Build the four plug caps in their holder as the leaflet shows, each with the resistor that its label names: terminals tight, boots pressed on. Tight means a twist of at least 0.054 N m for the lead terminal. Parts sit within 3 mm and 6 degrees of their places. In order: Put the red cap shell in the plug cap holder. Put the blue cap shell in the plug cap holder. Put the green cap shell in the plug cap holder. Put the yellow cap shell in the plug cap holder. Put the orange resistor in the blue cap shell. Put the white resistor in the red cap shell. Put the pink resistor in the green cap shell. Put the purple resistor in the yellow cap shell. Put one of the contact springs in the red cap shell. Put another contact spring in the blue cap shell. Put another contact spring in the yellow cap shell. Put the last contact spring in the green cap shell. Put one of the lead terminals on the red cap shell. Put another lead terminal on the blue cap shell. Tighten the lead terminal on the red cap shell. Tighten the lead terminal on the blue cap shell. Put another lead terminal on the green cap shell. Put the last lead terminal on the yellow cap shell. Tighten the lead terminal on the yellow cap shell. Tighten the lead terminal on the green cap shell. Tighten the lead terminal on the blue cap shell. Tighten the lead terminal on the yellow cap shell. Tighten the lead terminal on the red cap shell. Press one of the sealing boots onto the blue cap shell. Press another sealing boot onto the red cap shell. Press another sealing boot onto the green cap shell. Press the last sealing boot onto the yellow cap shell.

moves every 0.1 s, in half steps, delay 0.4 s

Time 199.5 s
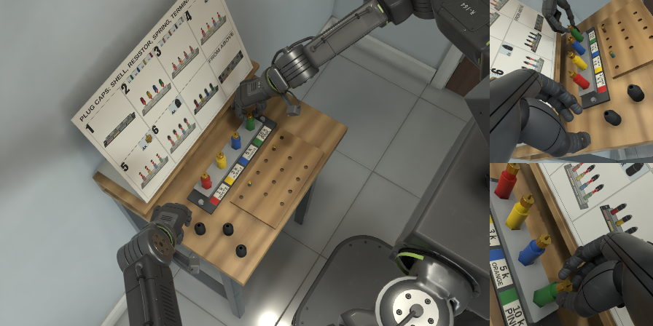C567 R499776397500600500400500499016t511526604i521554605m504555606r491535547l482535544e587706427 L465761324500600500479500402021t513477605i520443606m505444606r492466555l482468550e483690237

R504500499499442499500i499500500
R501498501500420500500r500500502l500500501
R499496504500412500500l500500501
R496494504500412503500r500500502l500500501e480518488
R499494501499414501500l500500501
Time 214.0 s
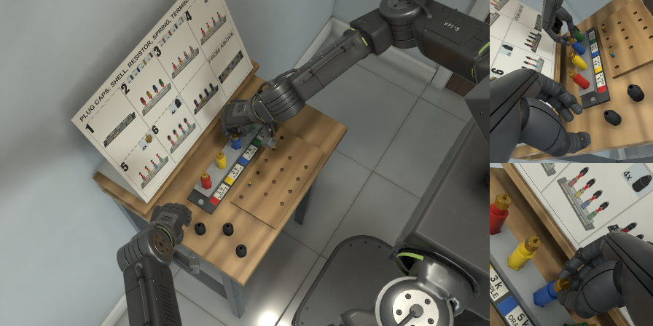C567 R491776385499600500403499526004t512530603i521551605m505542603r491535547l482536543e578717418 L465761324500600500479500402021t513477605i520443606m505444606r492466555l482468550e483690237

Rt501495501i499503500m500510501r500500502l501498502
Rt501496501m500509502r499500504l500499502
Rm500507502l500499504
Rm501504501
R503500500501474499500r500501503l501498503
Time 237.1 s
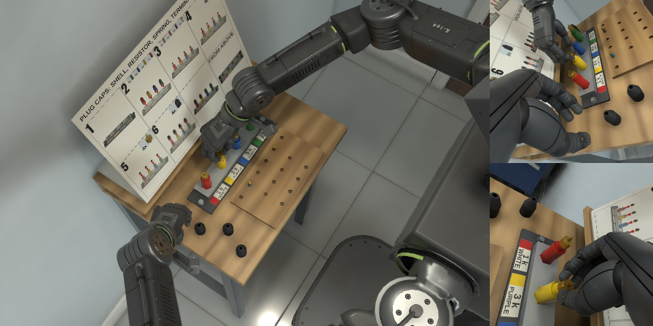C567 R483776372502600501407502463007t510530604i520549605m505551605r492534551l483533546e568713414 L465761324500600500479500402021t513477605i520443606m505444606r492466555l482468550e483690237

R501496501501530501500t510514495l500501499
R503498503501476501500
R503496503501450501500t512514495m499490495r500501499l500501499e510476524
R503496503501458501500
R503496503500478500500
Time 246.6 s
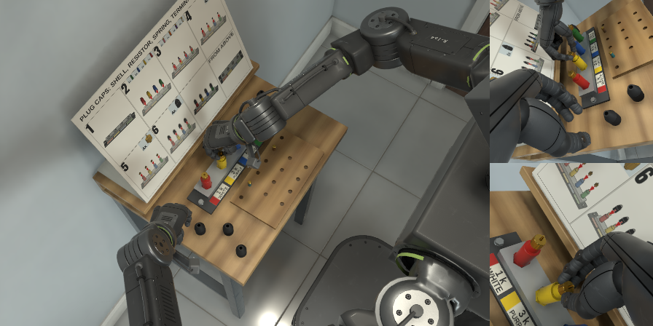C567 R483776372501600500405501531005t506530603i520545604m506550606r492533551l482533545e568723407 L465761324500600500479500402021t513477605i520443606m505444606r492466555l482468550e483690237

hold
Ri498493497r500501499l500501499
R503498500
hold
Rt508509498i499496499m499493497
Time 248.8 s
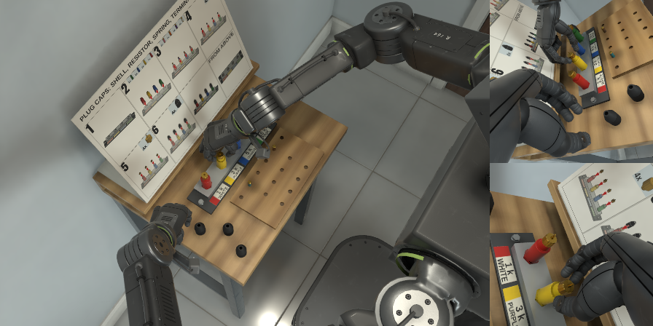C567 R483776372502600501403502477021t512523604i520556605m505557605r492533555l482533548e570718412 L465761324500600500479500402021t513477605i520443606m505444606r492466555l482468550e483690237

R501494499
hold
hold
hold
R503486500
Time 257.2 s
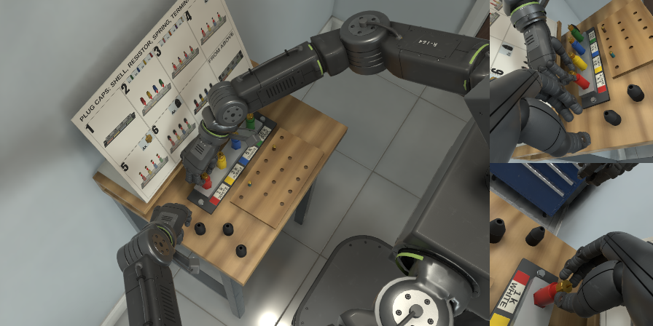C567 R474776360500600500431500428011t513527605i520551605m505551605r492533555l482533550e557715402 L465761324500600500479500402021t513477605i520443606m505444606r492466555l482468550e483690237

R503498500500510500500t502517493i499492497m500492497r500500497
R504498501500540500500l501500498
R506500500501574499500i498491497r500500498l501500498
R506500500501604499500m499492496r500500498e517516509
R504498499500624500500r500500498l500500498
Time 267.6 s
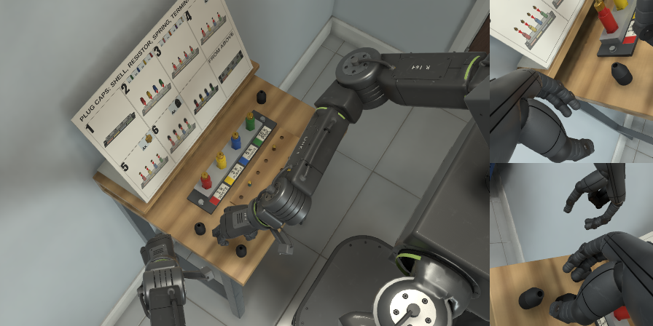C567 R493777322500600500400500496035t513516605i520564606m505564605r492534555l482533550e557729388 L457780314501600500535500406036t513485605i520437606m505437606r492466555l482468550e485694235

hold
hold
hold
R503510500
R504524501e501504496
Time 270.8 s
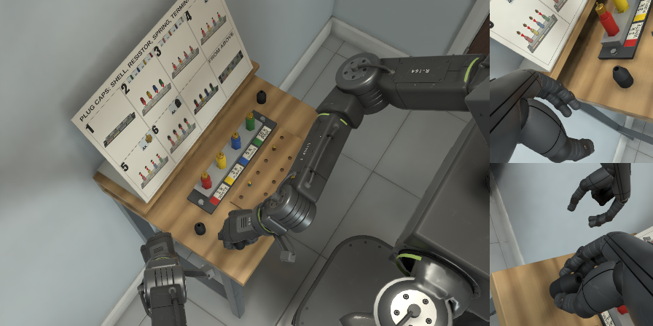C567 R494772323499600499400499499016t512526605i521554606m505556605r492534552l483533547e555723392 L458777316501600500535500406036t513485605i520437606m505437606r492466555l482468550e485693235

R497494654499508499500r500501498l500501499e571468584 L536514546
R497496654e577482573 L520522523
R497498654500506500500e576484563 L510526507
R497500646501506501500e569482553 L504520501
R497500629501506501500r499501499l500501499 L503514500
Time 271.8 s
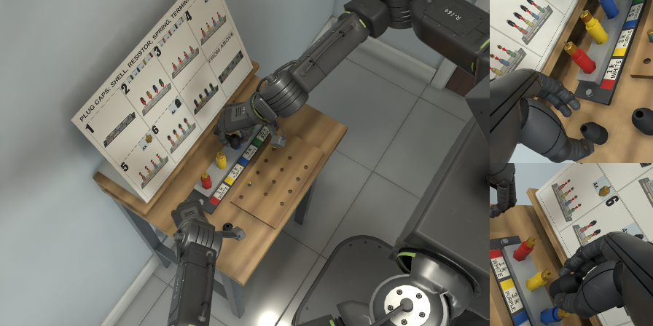C567 R491762379500600500400500506016t512526605i521554606m505555605r492535548l482535543e576704423 L471782334500600500534500406036t513485605i520437606m505437606r492466555l482468550e482702247

hold
R503504500t503511497i498492498r500501499
hold
hold
hold
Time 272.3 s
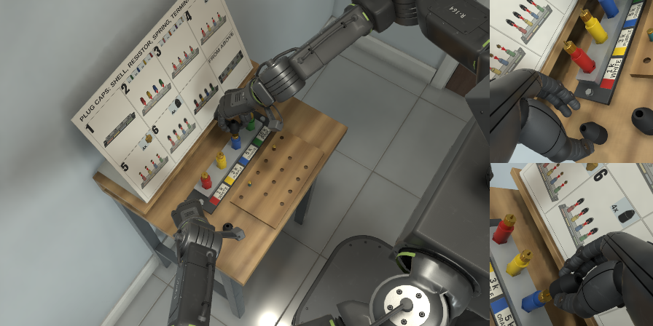C567 R491766385500600499400500507016t512526605i521554606m505555605r491535547l482535543e577706423 L471782334500600500534500406036t513485605i520437606m505437606r492466555l482468550e482702246

hold
R501498499
hold
hold
R501498499
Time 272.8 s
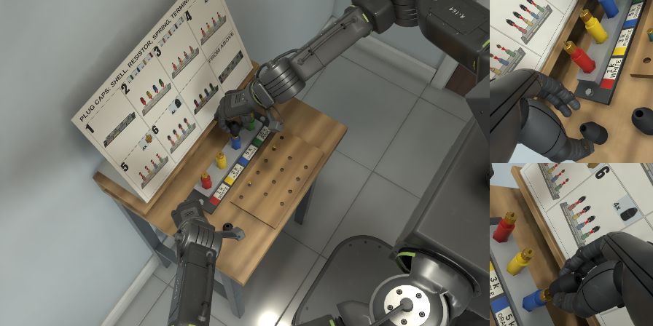C567 R491767385500600500400500507016t513525605i521554606m505555605r491536547l482535543e577706423 L471782334500600500534500406036t513485605i520437606m505437606r492466555l482468550e482702246

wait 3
L503512500
L503524500
L501532499
L500532500
L501530499
L501526499
L503520500
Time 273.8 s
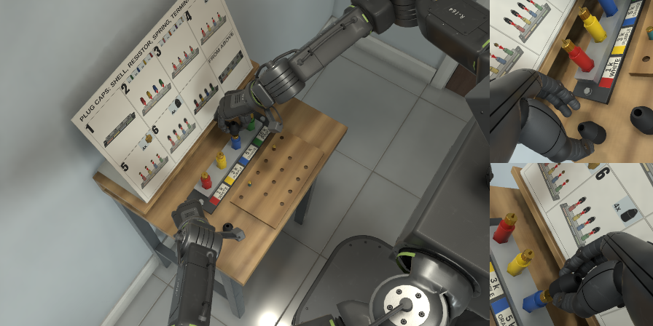C567 R491767385500600500400500507016t513525605i521554606m505555605r491536547l482535543e577706423 L471784334500600500534500406036t513485605i520437606m505437606r492466555l482468550e482703247

L503516500
hold
Rt500511497m500496499 L501504499
hold
hold
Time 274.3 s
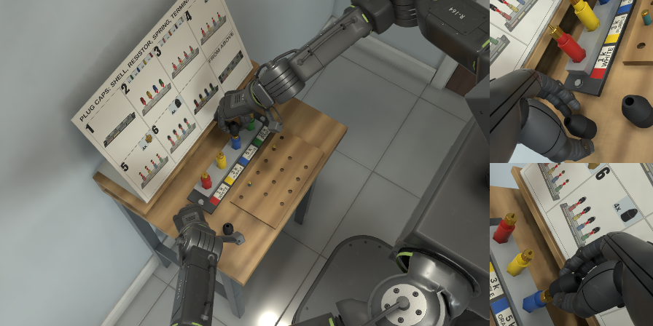C567 R491767385500600500400500507016t513525605i521554606m505555605r491536547l482535543e577706423 L471790334500600500534500406036t513485605i520437606m505437606r492466555l482468550e483707249

hold
Lt500493500i500507500m500506500
hold
Lt500493500i500508500m500506500
Rt503511497 Lt500494499i500508499m500506499
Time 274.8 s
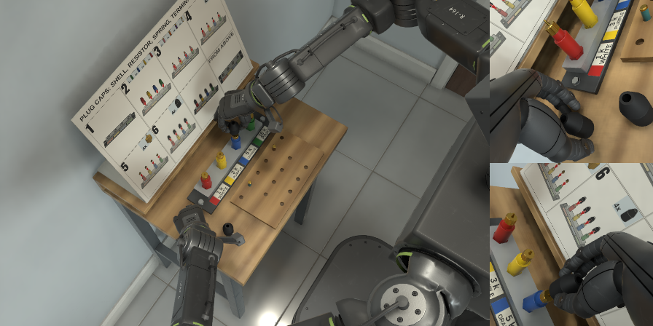C567 R491767385500600500400500507016t512526605i521554606m505555605r491536547l482535543e577706423 L470791334500600500534500406036t513485605i520437606m505437606r492466555l482468550e483707249

Lt500495500i500508500m500506500
Lt499500500i500502500m500506500
L503490500t500497499i499503499m500501500
L503478500t501492497i499504498m500502498r500500499l500499499
L503454500t501489497r500500497l500500498
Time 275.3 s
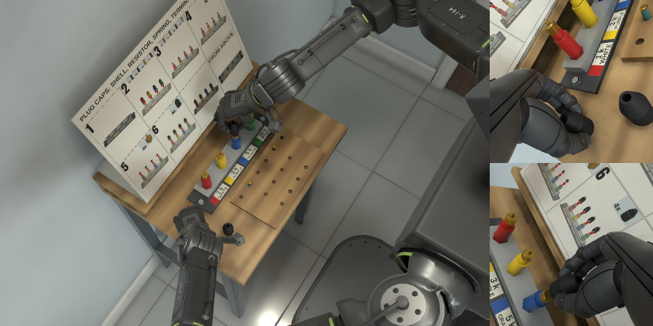C567 R491767385500600500400500507016t513526605i521554606m505555605r491536547l482535543e577706423 L470791334500600500534500406019t513478605i520446606m505445605r492466555l482468550e483707249

L503424500t501492498
L503402503t500494499l500500498
L504388507i499505499r500500498l501500498
L508390526500498500500t500492498r500500498e489448503
L511402554500494500500t501491498m500503499r500500498l501500498e483462531
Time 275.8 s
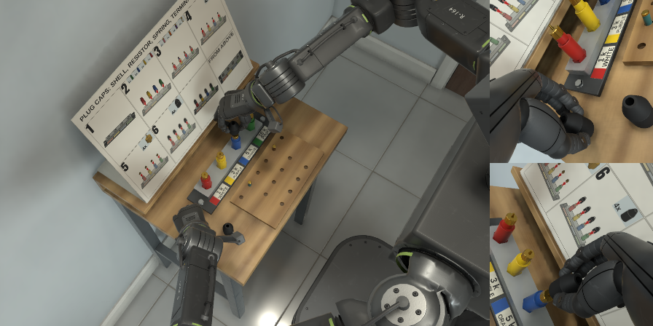C567 R491767385500600500400500507016t513525605i521554606m505555605r491536547l482535543e577706423 L470787334500600500535500406018t513477604i521447606m506446605r492466554l482467549e482704247

L514428584499490499500i499505498r500500498e476480568
L517456609499488499500t501492498r500500498l500500498e475496600
L517480612500488500500t501494499i499504499r500499499l500499499
L516492596500490500500
L512504567501492501500t501492498i499505499r499499499
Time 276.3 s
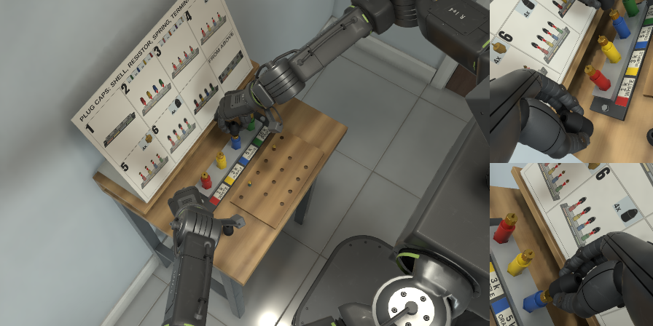C567 R491767385500600500400500507016t513525605i521554606m505555605r491536547l482535543e577706423 L471765339499600500536500407018t513477604i521447606m506446605r492467551l483467546e480695249

L509518535t501491498l500499499
L505524514
L503524503t501494499i499504499m500502500r500499499
L501518499
L501510499r500499500
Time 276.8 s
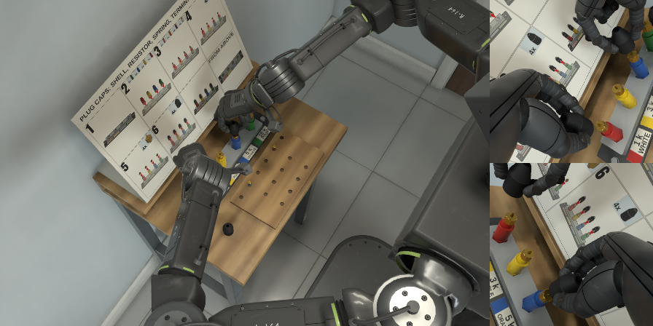C567 R491767385500600499400500507016t513525605i521554606m505555605r491536547l482535543e577706423 L474762359500600499543499410018t513477604i520447606m506446605r492466549l482466545e477697266

Ll500500501
hold
hold
R504506499 L501504501
R506510497 L501510501
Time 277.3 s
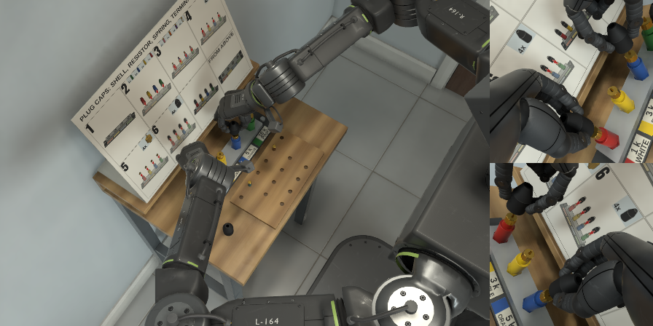C567 R491767385500600500400500507016t513525605i521554606m505555605r491536547l482535543e577706423 L474767360500600500544500410018t513477605i520447606m506446605r492465548l482465544e477699267

R506512497 L501514501
R503512497 L501514499
R501516499t501511497i498491497 L501516499
R501522499 L501522499
R503526500 L501526499
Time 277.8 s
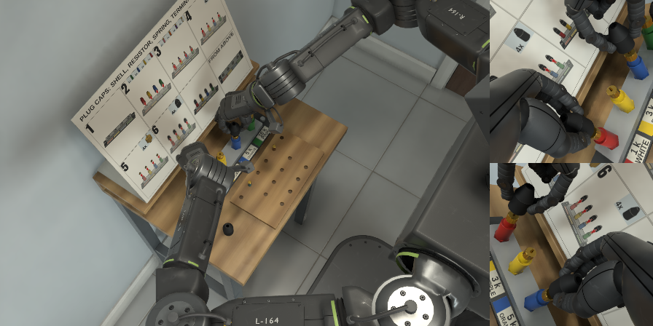C567 R491768385500600500400500507016t513525605i521554606m505555605r491536547l482535543e577707423 L474768360500600500544500410018t513477605i520447606m506446605r492465549l482465545e478700268

R503526500 L501526499
R503524500 L503522500
R501520499 L503518500
R501516499 L503516500
R501514499 L501514499
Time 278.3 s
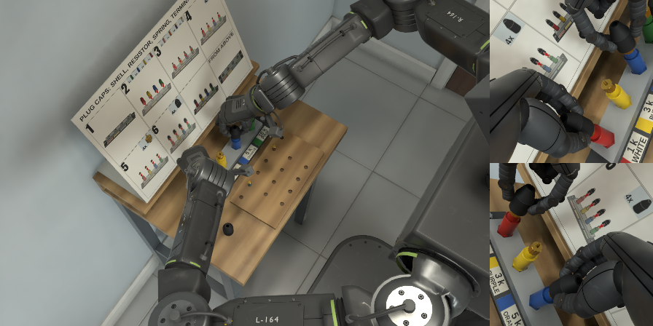C567 R491773385500600500400500507016t512525605i521554606m505555605r491536547l482535543e577709422 L474773360500600500544500410018t513477605i520447606m506446605r492465549l482465545e478703268

R503510500 L503512497
R503508500 L501508499
hold
Lt500492498i499505498m499503498
R501500499 L501500499t500491498l500500499e497492506
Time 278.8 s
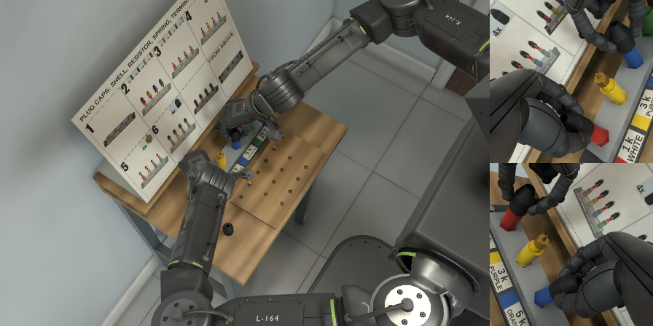C567 R491776385500600500400500507016t512525605i520554606m505555605r491536547l482535543e577711421 L474776360500600500544500410018t513477605i520447606m506446605r492465549l482465545e479705269

R501496499 L501494499r500499499e497490503
R501492499 L501490499m500503499
R503488500 L501486499
Lr500500499l500499499
R504490499
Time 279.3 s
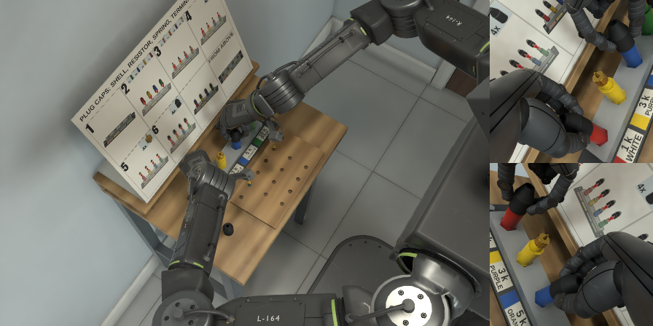C567 R491776385499600500400500507016t512525605i520554606m505555605r491536547l482535543e577712421 L474777360500600500544500410017t513477605i520447605m505446605r492464548l482465544e479704269

hold
hold
hold
hold
R501504499 L503502500
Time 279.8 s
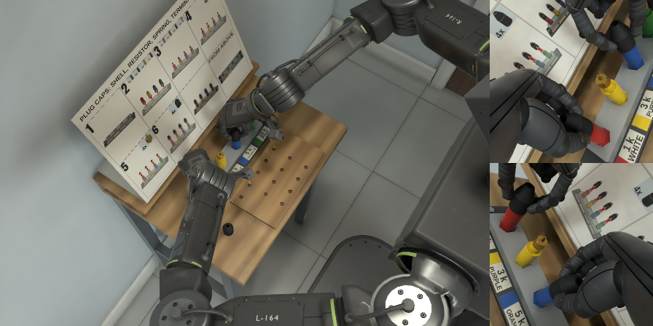C567 R491775385500600500400500507016t512525605i520554606m505555605r491536547l482535543e577711421 L474775360500600500544500410017t513477605i520447605m505446605r492464547l481465543e478704269

R501508499 L503506500
R501510499 L503508500
R501508499e494498497 L501508499
hold
hold
hold
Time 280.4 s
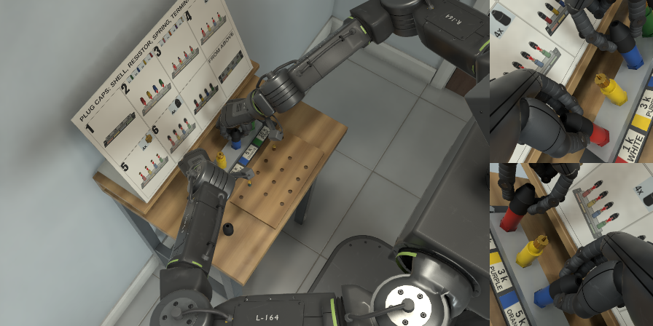C567 R491776385500600500400500507016t512525605i520554606m505555605r491536547l482535543e577711421 L474776360500600500544500410017t513477605i520447605m505446605r492464547l481464543e478704269

hold
hold
hold
L501502499
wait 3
Rt501506499i499496499m500498500 Lt500495499i500502500m500502500
Rt500499500i500499500m500499500 Lt501500500i500500501m500501500
Ri500501500m500501500 Lt500501500i500499500m500499500
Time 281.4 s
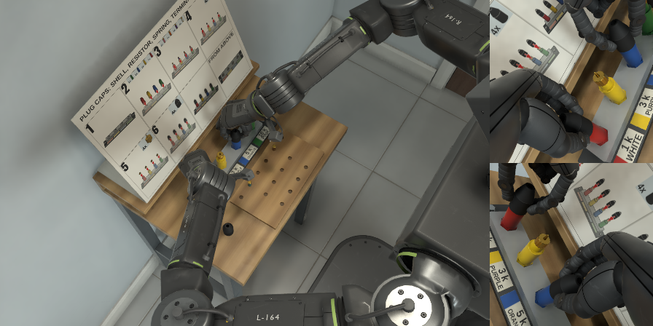C567 R491776385500600500400500507017t512525605i520554606m505555605r491536547l482535543e577711421 L474777360500600500544500410017t512477605i520447605m505446605r492464547l481464543e479704269

Rt500499500i500502500m500502500 Lt500502500i500499500m500498500
Rt500499500i500503500m500503500 Lt500502500i500498499m500497500
Rt500498500i500503500m500503500 Lt500503500i500497500m500497500
Rt500492500i500508500m500508500r500499503l500499501 Lt500507500i500491500m500493500r500500501l501502502
Rl500498505 Lt500505500r500502505l500501502
Rm500504500r500498506l500499504 Lm500495500r500501504l500501503
Rr500500503 Ll500501502
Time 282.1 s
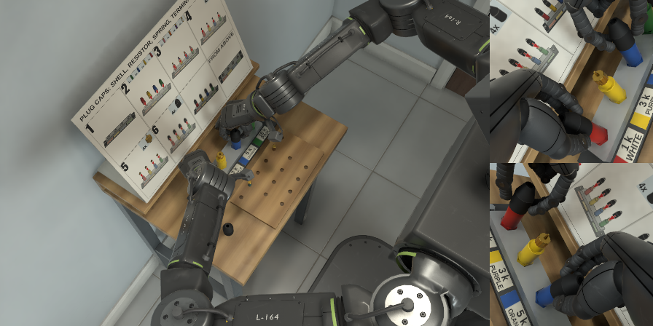C567 R491777385500600500400500507022t512522605i521557606m505558605r491536547l482535543e577711421 L474777360500600500544500410023t513480605i520445605m505443605r492464547l481464543e479705269

Ri499500500r500500503l500500501 Lr500500502l501502503
Rr500500502l500500501 Ll501501503
Rl500500501 Lr500500502l501501502
Rr500500502l500500501 Lr500500502l500500502
R503490500l500500501 L501490499
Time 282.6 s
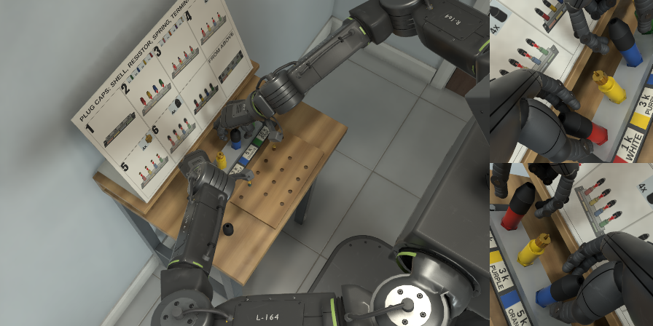C567 R491777384500600500400500507036t512515605i520564606m505564605r492535552l482534547e577711421 L474777360500600500544500410035t512485605i520437606m505437605r492465551l482467546e479705269

R503478500r500500501 L501476499
R503462500500502500500r500499501l501500501 L501456499r500500501
R504450504500506500500 L503434500
R508452514500520500500 L507432490r500501501
R515466530500540500500 L513446476500502500500
R523484544500558500500l500499501 L526470449500504500500
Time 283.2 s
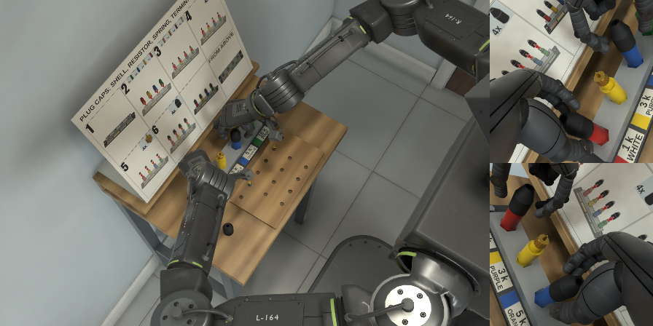C567 R491775385500600500400500507036t512515605i520563606m505564605r492534555l481533549e577709421 L474775360500600500544500410036t512485605i520437606m505436605r492465554l482468549e478703268

R529494556501574499500e510510502 L541490418499508499500e507486427
R530498563501582499500e504510499 L552510396499510499500e514492408
R533498565501588499500e496500499 L557530386499512499500
R532500567503590500500e483480500 L549554399500510497500
R532500567503590500500e462438501 L536574426
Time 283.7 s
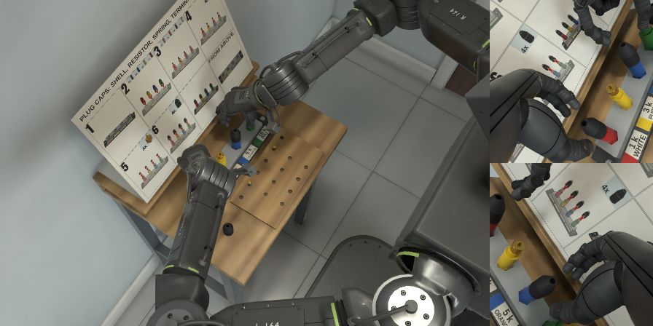C567 R493768390500600499405500531036t512515605i520563606m505564605r492533556l482533550e580709423 L476764355499600500543501410036t512485605i520436606m505436605r492466555l482468550e478698260

R532502567501588499500e445402498 L523580455500504500500
R532500573501590499500e436386489 L513570479
R532508573501588499500e438404479 L507550490
R530522568503582500500e447444474 L504526496
R526542553503566500500e457480473 L503510497
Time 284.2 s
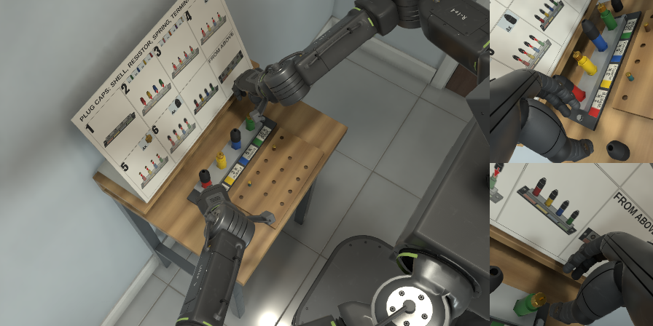C567 R500768403500600499441500581036t512515605i520563606m505564605r492533556l482532550e576702423 L485774335500600500537500407036t512485605i520436606m505436605r492466555l482468550e482702245

R519560537501546499500e454502467 L503502500
R512564521501526499500e462512470
R507552510501512499500e475514477
R503532503
R503516500
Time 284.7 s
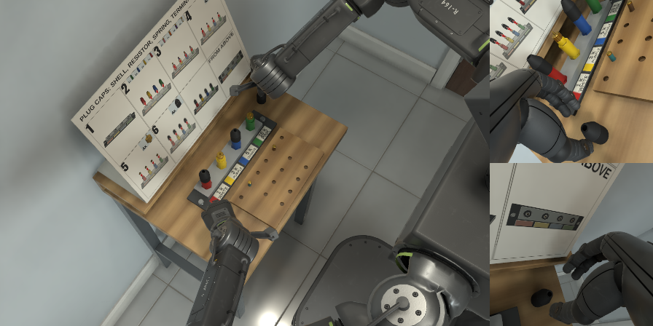C567 R505773417499600500494500600036t512515605i520563606m505564605r492533556l482532550e566690419 L486782334500600500536500407036t512485605i520436606m505436605r492466555l482468550e483705245

hold
hold
hold
R503512500 L501512499
R503524500 L501524499499500499500
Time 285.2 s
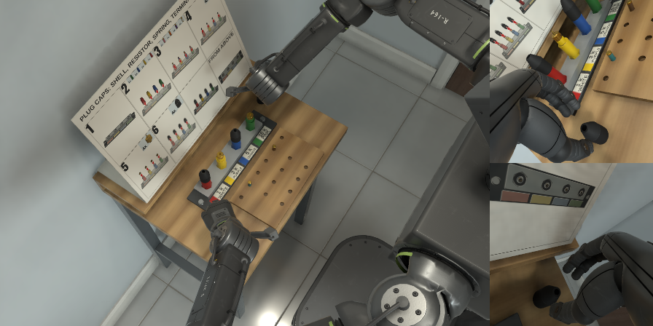C567 R506782418500600500503500600036t512515605i520563606m505564605r492533556l482532550e562692416 L486782334500600500536500407036t512485605i520436606m505436605r492466555l482468550e483705245

R503532500 L503532500
R501532499499500501500 L503532500
R503530500 L503530500
R503526500 L503526500
R503520500 L503520500
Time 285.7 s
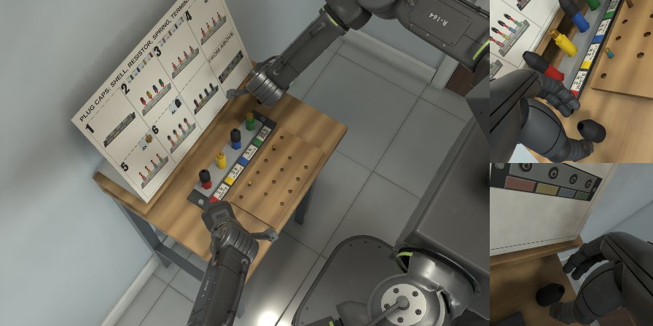C567 R506785418500600500502500600036t512515605i520563606m505564605r492533556l482532550e562695415 L486785334500600500536500407036t512485605i520436606m505436605r492466555l482468550e483706246

R503516500 L503514500
L501508499
R501504499
L503500500
hold
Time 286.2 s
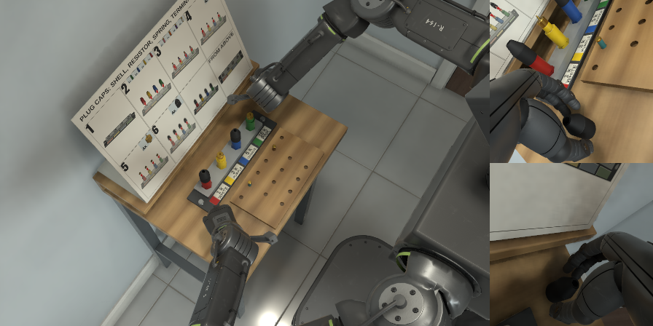C567 R506791418500600500503500600036t512515605i520563606m505564605r492533556l482532550e561699414 L486791334500600500536499407036t512485605i520436606m505436605r492466555l482468550e484709247

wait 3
Rt501505500i500496500m500497500 Lt500497500i500504500m500502500
R503498500t501508500i500494500m500495500 Lt500494500i500506500m500505500
Ri500493500m500495500 Li500506500
Rt500507500i500493500m500495500 Lt500495500i499507500m500504500
Rt500506500i500493500m500495500 Lt500495500i499507500m500504500
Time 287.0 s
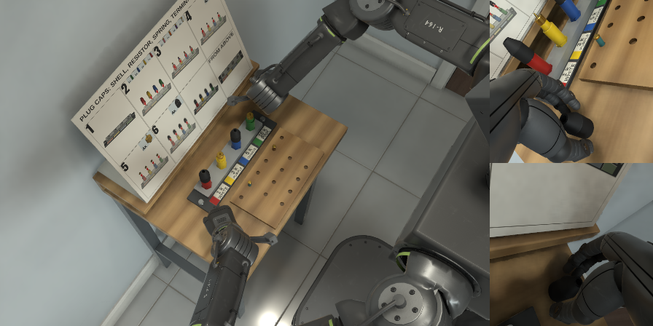C567 R506791418500600500503500600036t512515605i520563606m505564605r492533556l482532550e561699414 L486791334500600500536499407036t512485605i520437606m505436605r492466555l482468550e484710247

Rt500502499m500495499 Lt500495500i500507500m500504501
Ri500498499m500495500 Lt500500499i500502499m500504500
Rm500497500 Lt500501500i500501499m500505500
Rt501510498i500494498m500499499r500500499l500500499 Lm500506499
Rt501515497i499492498m500498498r500500497l501500498 Lt501497500i500502500m501500500
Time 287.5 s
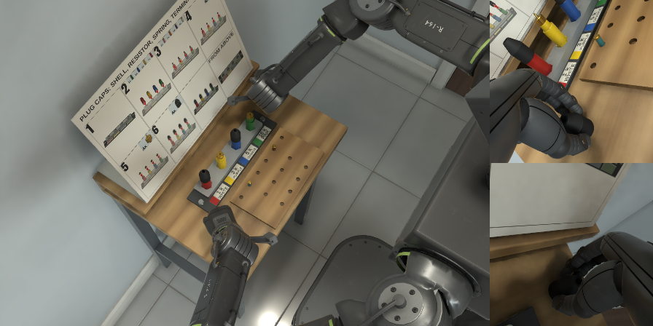C567 R506791418500600500503500600020t513523606i520555606m505556605r492533556l482532550e561699414 L486791334500600500536499407020t512478605i520446606m505443605r492466555l482468550e484710247

Lt501491498i499504499m500501499r500500499
Rt501512497m500496499l501500498 Lt501488497i499505499m500502499r500500497l501500498
R503496500i498491498r500500498l501500498 L501496499t500491498i499504499
R503484500r500500498 L501484499t500494499
R503466500r500500498l500500498 L501466501r500500498l500500498
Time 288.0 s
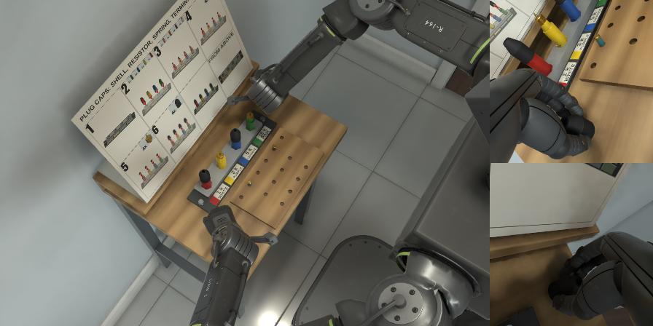C567 R506791418500600500503500600017t512524605i521554606m505555605r492533554l482532549e561699414 L486791334500600500536499407020t513479605i520448606m505447606r492466555l482468550e484710247

R503436500e507454516 L501436501r500500498
R503408500m500496498r500500498l500500498e507436518 L501410501r500500498
R501390496500494500500e510414519 L501390504
R500384492500484500500r500500498l500501498e511402514 L501384516t501492498m500503498r500499499l500499499e493462493
R497396483500464500500e517408512 L498396544500498500500r500499498e480450528
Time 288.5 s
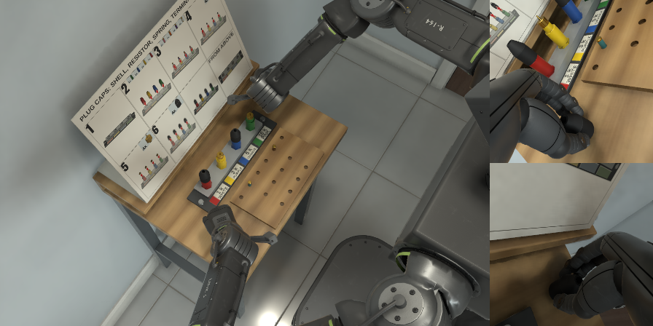C567 R506788418500600500502500600017t512525605i520554606m505555605r492533551l483533546e562696415 L486788334500600500536499407018t512478605i520448606m505446606r492466552l482468547e484707246

R493416473500446500500 L495418575500496500500t502491497i500505498m500504498l501499498e471458568
R491446467501430499500r500501499l500501499e531456517 L490448610500494500500t501492498i500504499m500503499l500499498e468476607
R489472463500420497500e534482520 L488472631500492500500t501494499r499499499l500499499e476500630
R488490459499414499500e542510529 L488488640500490500500e484510638
R488496456500412500500e550532535 L490494636500490500500t501493499e495514633
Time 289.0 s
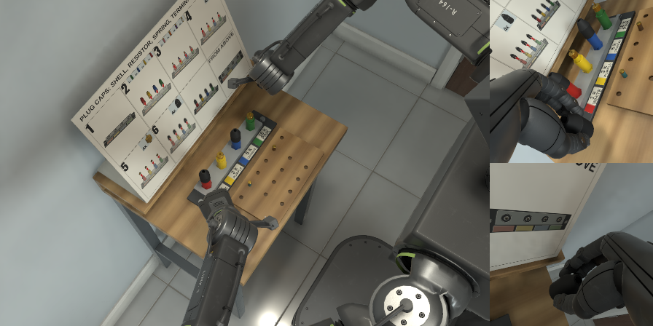C567 R506766416499600500490500599017t512524605i520554606m505554605r492533549l482533544e566677419 L486766338500600500537500407018t512477604i520448606m505446605r492466550l482467545e480697248

R488498456499410501500r500501499l500501500e552536533 L492502609501492501500t501491498e503512609
R489498457500410503500 L496506579m500504499r500499499
R488498456499410501500 L498518544l500499499
R489500455499412501500e522508512 L498526518501498501500i499505498
R488500459499420501500t502512497r499501500e515504507 L500526503
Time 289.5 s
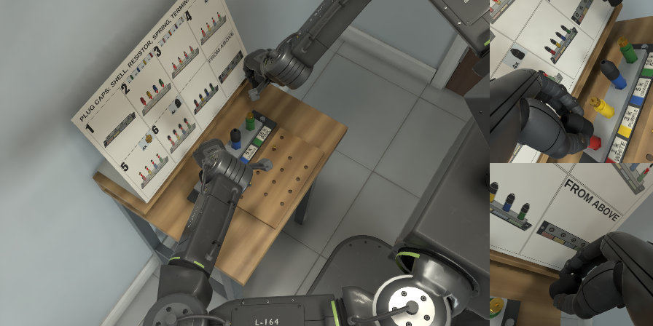C567 R503762408501600500436500577017t512524605i520554606m505554605r492534548l482534543e574678425 L483762365501600499542499409018t512478605i521448606m505446605r491465548l482466544e477698274

R489502466499432501500e506504503 L501518499t501494499i499503499m500503499
R492512477499452501500e494502497 L501510499r500500501l500501501
R497522486499470501500e490508496
R500526492e492516497 Lm500502499
R501522496500494500500
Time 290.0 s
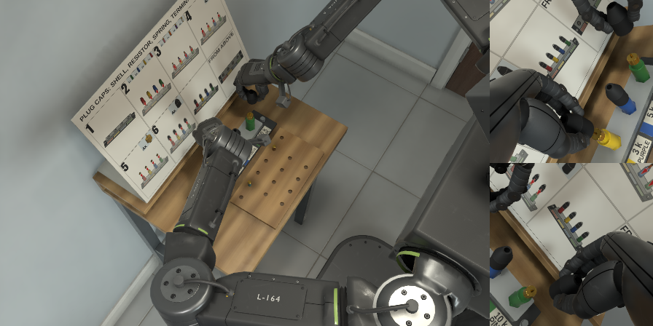C567 R500762400500600500403500525017t512524605i520554606m505554605r492535547l482535543e579679427 L482766373501600499544499410017t512477604i520448605m505446605r491464548l482465543e478701280

R500514497
hold
hold
hold
hold
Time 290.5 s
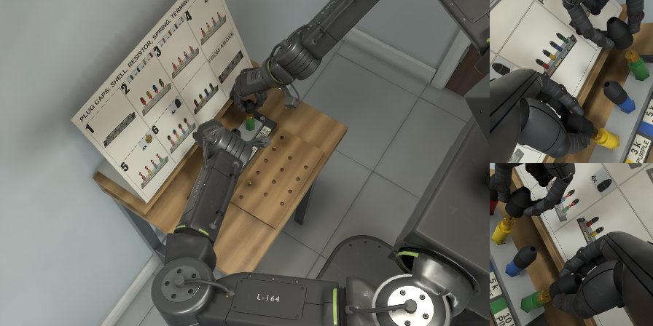C567 R499766397500600500400500507017t513524605i520554606m505554605r491536547l482535543e578681427 L482767373500600500544499410018t512478605i520448605m505446605r491464548l481466544e478701280

R504506499493500501500 L503504497
R507512499487500504500 L503510497
R507514499487500504500 L504512499
R506512500 L503512500
R503516500 L503516500
R501522499 L501522499
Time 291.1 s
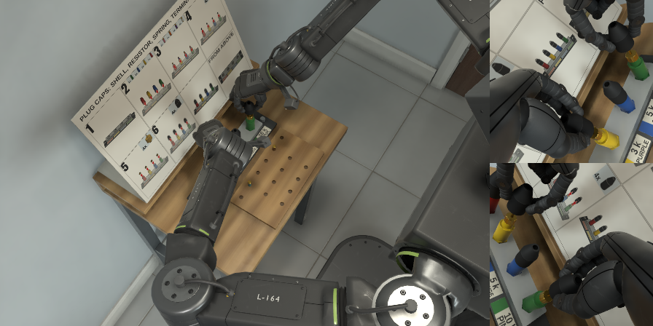C567 R499767397500600498400500507017t513524605i520554606m505554605r491536547l482535543e579683427 L482767373500600500544500410018t512478605i520448605m505446605r491464548l481466544e478702280

R500526497 L501524499
R500526497 L501526499
R501522499 L503522497
R501520499 L501520499
R501516499 L500516497
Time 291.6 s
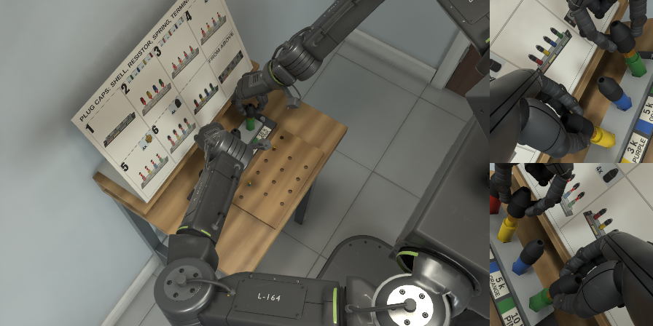C567 R499771397498600493400499507017t513524605i520554606m505554605r491536547l482535543e579687428 L482771373500600499544499410018t512478605i520448605m505446605r491464548l481466544e479704281

R503514497 L501514499
R503510497 L501510499
R501508499 L501508499
hold
Lt501492498i499504499m500503499l501500500
